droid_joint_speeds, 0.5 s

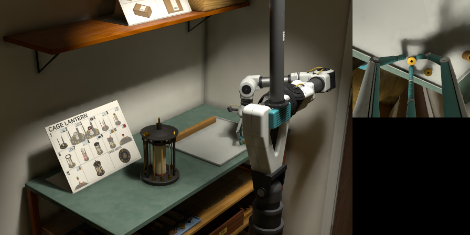R joints 118 94 -124 115 -96 81 -64, 365 -430 18, 0 1 -100, -8 -100 -1, 35, tips 0 -24 199, 21 12 199, -20 12 199. Torso joints 299. Base. Camera -777 1592 1108, 57 -73 -38, -79 -61 0

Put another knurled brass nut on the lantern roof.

[0.00, 0.00, 0.00, 0.00, 0.00, 0.00, 0.00, 0.90, 0.000, 0.016, 0.000, -0.017, -0.009, 0.000, 0.013, -0.008, 0.000, 0.000, 0.000, 0.000, 0.000]
